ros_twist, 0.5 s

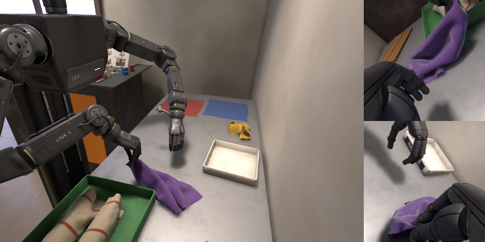R 323 -96 922, 2 1 -100, 90 43 2, 0, tips 14 32 106, 18 42 105, 5 41 106, -11 39 102, -23 39 92. L 418 72 879, -1 -10 -99, -27 96 -9, 43, tips 12 -11 104, 18 -67 105, 3 -67 105, -10 -68 102, -23 -70 92. Base. Camera 627 -608 1383, -21 85 -48, 97 26 3

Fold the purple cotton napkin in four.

right_twist: {linear: {x: 0.000, y: 0.000, z: 0.000}, angular: {x: 0.00, y: 0.00, z: 0.00}}
right_gripper: {position: 0.000}
right_thumb: {thumb_x: 0.000, thumb_y: 0.000, thumb_z: 0.000}
right_index: {index_x: 0.000, index_y: 0.000, index_z: 0.000}
right_middle: {middle_x: 0.000, middle_y: 0.000, middle_z: 0.000}
right_ring: {ring_x: 0.000, ring_y: 0.000, ring_z: 0.000}
right_little: {little_x: 0.000, little_y: 0.000, little_z: 0.000}
left_twist: {linear: {x: -0.020, y: -0.021, z: -0.009}, angular: {x: -0.05, y: -0.07, z: -0.13}}
left_gripper: {position: 0.044}
left_thumb: {thumb_x: 0.000, thumb_y: 0.000, thumb_z: 0.000}
left_index: {index_x: 0.000, index_y: 0.000, index_z: 0.000}
left_middle: {middle_x: 0.000, middle_y: 0.000, middle_z: 0.000}
left_ring: {ring_x: 0.000, ring_y: 0.000, ring_z: 0.000}
left_little: {little_x: 0.000, little_y: 0.000, little_z: 0.000}
cmd_vel: {linear: {x: 0.000, y: 0.000}, angular: {z: 0.000}}
